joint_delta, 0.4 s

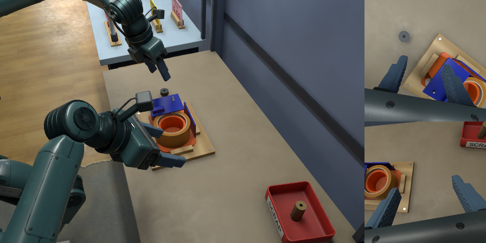R joints 58 65 -52 133 -130 75 51, 475 -218 169, 71 16 -69, 22 -98 0, 80. L joints 94 26 -91 92 -104 86 89, 540 90 132, 31 5 -95, 37 -93 7, 55. Torso joints 310. Base. Camera 391 -605 617, 21 69 -69, 95 -32 -3

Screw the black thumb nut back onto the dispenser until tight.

R500499500500500500500500 L448511514360587514456500 B500500500
